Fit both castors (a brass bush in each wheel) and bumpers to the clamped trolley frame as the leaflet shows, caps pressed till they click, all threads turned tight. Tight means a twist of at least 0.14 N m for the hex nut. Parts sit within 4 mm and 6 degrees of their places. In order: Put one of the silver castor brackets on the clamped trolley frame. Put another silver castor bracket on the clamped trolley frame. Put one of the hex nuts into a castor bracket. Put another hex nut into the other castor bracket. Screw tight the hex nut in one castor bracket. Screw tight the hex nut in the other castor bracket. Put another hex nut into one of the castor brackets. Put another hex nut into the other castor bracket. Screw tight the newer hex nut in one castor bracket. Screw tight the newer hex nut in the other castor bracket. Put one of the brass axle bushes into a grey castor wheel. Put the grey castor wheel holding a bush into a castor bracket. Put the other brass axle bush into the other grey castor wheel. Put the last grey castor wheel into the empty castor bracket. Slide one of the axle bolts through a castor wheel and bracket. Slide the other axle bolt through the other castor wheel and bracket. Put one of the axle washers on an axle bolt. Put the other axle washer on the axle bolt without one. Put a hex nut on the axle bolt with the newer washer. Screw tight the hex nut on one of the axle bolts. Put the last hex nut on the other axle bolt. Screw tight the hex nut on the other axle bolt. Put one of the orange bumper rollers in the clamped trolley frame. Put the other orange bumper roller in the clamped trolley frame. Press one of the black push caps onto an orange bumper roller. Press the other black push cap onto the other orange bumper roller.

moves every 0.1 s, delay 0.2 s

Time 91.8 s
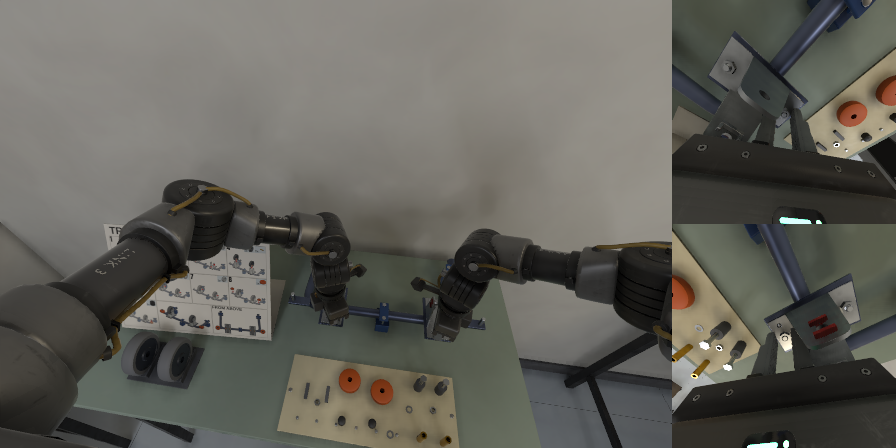C547 R564687332500600499519501598020e607586304 L497687342500600500556500417020e445589333

R500499500500436500500 L499499500500436501500
R500499500500437500500e493483509 L500500500500436501500e498509495
R500499500500436500500 L500500500500436500500e499504498
R500499500500437501500 L501500499500437500500e499501499
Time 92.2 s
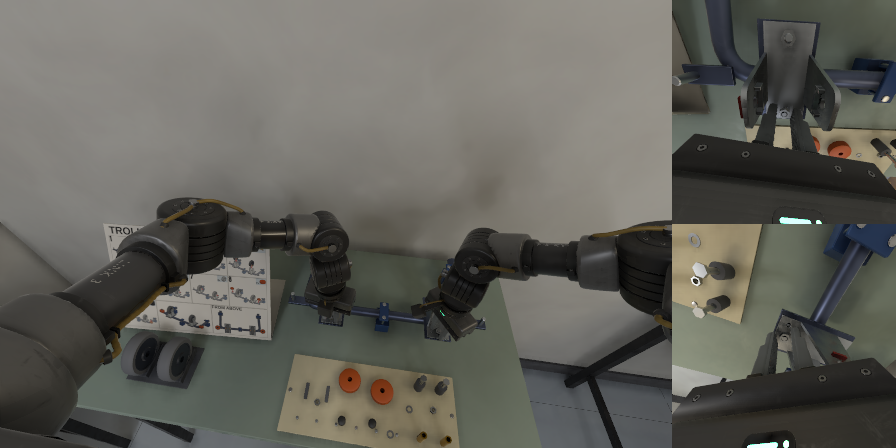C547 R564687332500600499437501578020e605580307 L497687342500600500599500489020e443594330

R500500500500437501500e497493504 L500500499500437500500e499503499
R500500500500436501500e500498501 L500500500500436500500e500501500
R500500499500436500500e500500500 L500500500500436500500e501498501
R500499500501436500500e500500500 L500499500500437500500
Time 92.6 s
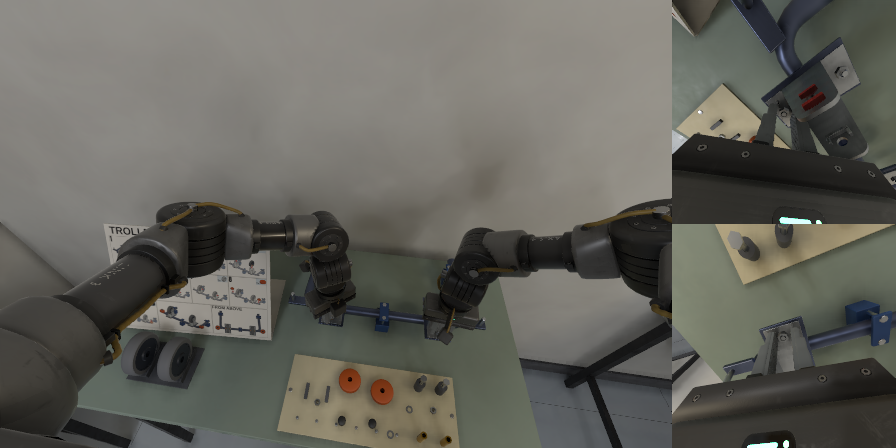C547 R564687332500600499400500503020e604576309 L497687342500600500573500569020e443595330

R500500500501437500500e502502499 L500499499499437500500e500500499
R500500499500436501500 L499501499499436500500e500499500
R500500500500436501500e500499500 L500499501500436500500e501498501
R500500501500436500500e501502499 L501500500500436500500e501500500
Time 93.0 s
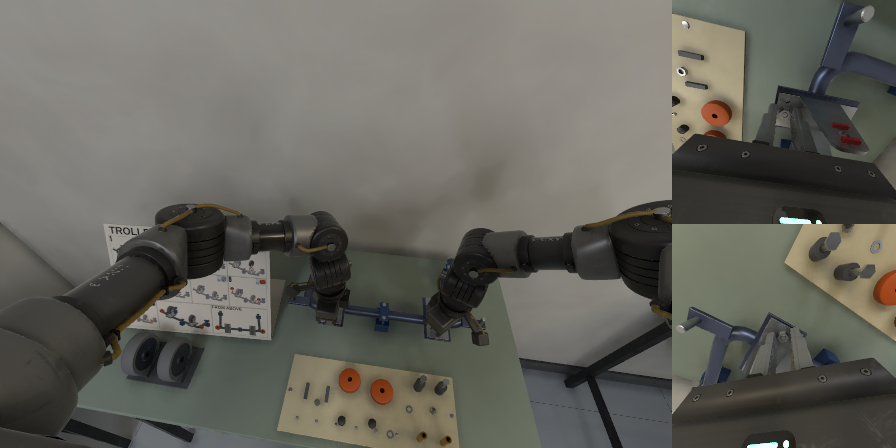C547 R564687332500600500433500426020e603576309 L497687342500600500495500600020e443595330

R500501499500437500500e501503499 L500500500500436500500e500500500
R500499500500438500500e501501500 L500500500500438500500e501500500
R500499500500447500500 L500500500500447500500
R500500500500460500500 L500500500500460500500
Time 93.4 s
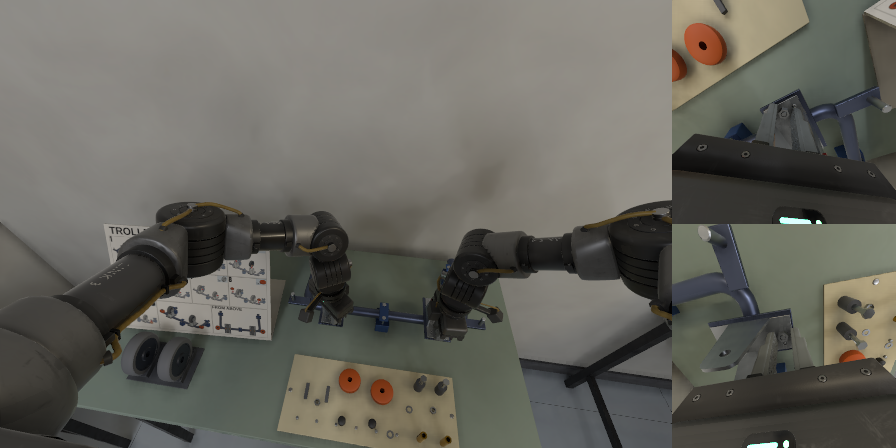C547 R564687332500600500513500401020e603576309 L497687342500600500421500561020e443595330

R500500500500477500500 L500500500500477500500
R500500500500490500500
hold
L500500499500500500500
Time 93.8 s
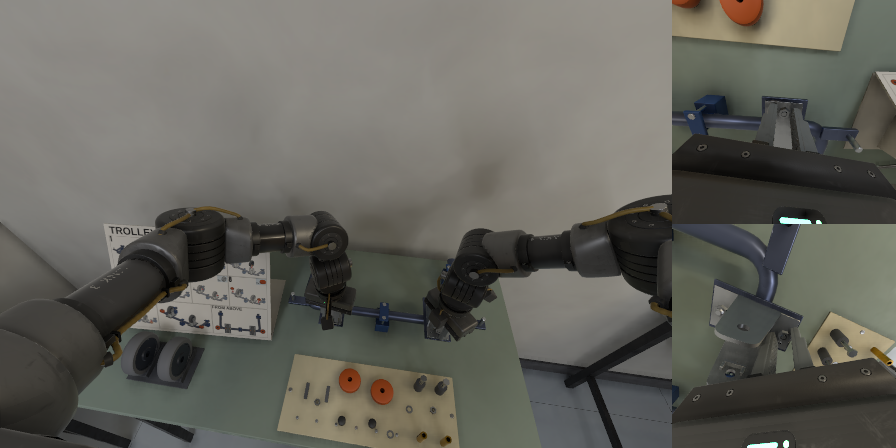C547 R564687332500600500549500413020e603574310 L497687342500600500404500528020e443597329

hold
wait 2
R500500499500500500480 L500500500500500500480
hold
hold
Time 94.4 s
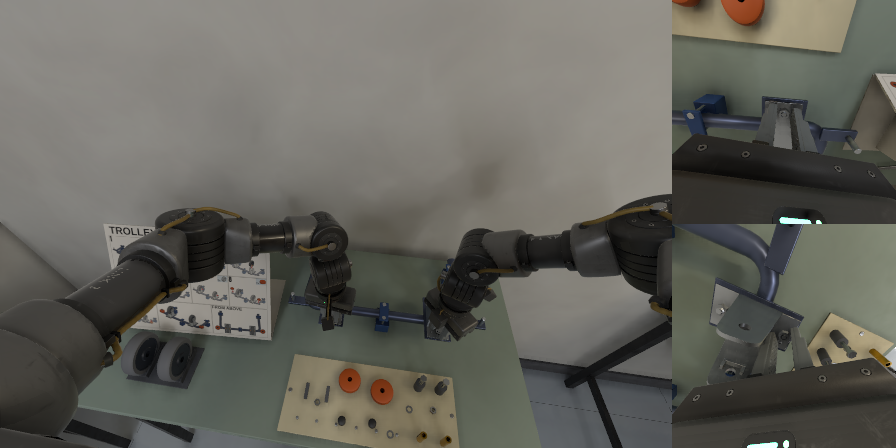C547 R564687332500600500549500413020e603574310 L497687342500600500404500528020e442597329

R500500500
hold
hold
R500500500500508500500 L500499500500507500500
